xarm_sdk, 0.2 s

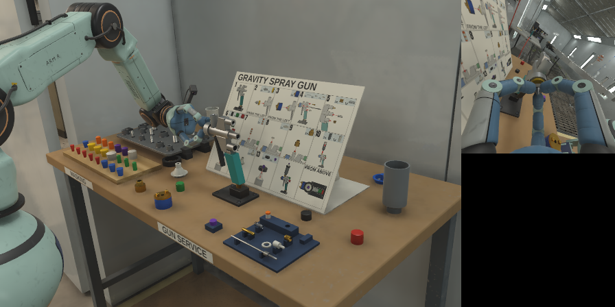R 485 -6 945, -6 -100 -1, -100 5 6, 10, tips 0 -13 131, 11 6 132, -11 6 132. Base. Camera -170 -836 1268, 62 70 -35, 73 -68 -7
arm.set_servo_cartesian([484.8, -5.7, 945.3, 100.7, -86.3, -13.8])
arm.set_gripper_position(58)
arm.move_thumb(0.0, -13.0, 131.2)
arm.move_index(11.0, 5.9, 132.1)
arm.move_middle(-11.3, 6.5, 131.8)
base.move(0.0, 0.0, 0.0)

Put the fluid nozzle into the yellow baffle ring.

arm.set_servo_cartesian([484.8, -8.7, 945.3, 265.5, -65.5, -178.4])
arm.set_gripper_position(0)
arm.move_thumb(0.0, -3.8, 124.4)
arm.move_index(-6.0, -2.2, 118.7)
arm.move_middle(6.5, -0.7, 117.2)
base.move(0.0, -0.1, 0.0)
